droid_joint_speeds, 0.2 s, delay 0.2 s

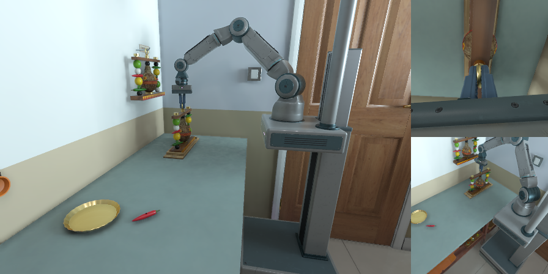R joints 28 41 26 88 -21 55 87, 620 -106 253, 0 0 -100, 99 13 0, 6. Torso joints 592. Base. Camera 265 1097 434, 17 -94 -28, -98 -18 1

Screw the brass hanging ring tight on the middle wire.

[-0.39, -0.07, -0.58, -0.01, 0.46, -0.05, 1.78, 1.00, 0.000, 0.000, 0.000, 0.00]
